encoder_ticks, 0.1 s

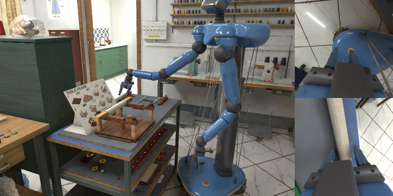R joints 28 44 49 16 -79 -91, 688 -473 820, 35 11 -93, 83 -49 26, 60. L joints -2 -23 69 0 -46 2, 175 213 457, 0 0 -100, 0 -100 0, 38. Torso joints 612. Base. Camera 710 1542 1436, -12 -95 -30, -99 12 0
2367,2553,2611,2225,1154,1013,60,2030,1786,2833,2049,1526,2066,38,612,0,0,2048

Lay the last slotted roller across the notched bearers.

2367,2555,2608,2225,1154,1013,23,2030,1786,2833,2049,1526,2066,38,612,0,0,2048
